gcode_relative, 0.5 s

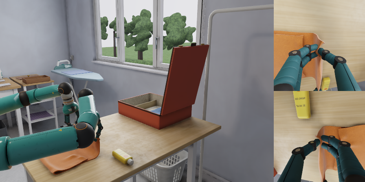R 600 -97 104, 18 -1 -98, -98 -1 -18, 0, tips 0 -6 146, 12 12 146, -12 11 146. L 590 118 104, 19 1 -98, 98 1 19, 0, tips 0 4 146, 12 -11 146, -12 -10 146. Base. Camera 57 -1058 624, 63 74 -25, 76 -65 -1

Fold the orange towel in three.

T1 G91 G1 X-37.2 Y-0.3 Z15.0 A0.0 B-4.3 C0.0 S0.0
T2 G91 G1 X-37.4 Y-0.6 Z14.1 A0.1 B-4.0 C0.0 S0.0
